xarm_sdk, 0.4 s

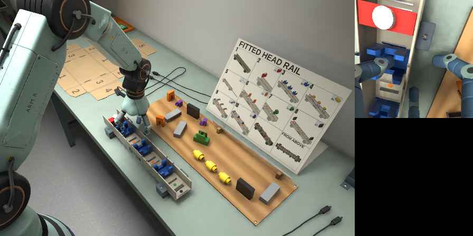R 440 102 29, -10 7 -99, 84 -52 -12, 65, tips 0 -40 144, 35 20 146, -36 21 146. Base. Camera -44 -484 752, 57 46 -67, 61 -79 -2
arm.set_servo_cartesian([440.2, 102.2, 28.8, -173.2, -0.3, 58.1])
arm.set_gripper_position(391)
arm.move_thumb(0.0, -40.4, 144.4)
arm.move_index(35.0, 20.2, 146.5)
arm.move_middle(-35.8, 20.8, 146.5)
base.move(0.0, 0.0, 0.0)

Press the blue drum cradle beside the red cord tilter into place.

arm.set_servo_cartesian([440.8, 101.7, 18.5, -176.1, 0.2, 57.7])
arm.set_gripper_position(347)
arm.move_thumb(0.0, -37.4, 147.4)
arm.move_index(31.0, 18.2, 146.5)
arm.move_middle(-31.8, 17.8, 146.5)
base.move(0.2, 0.1, 0.0)
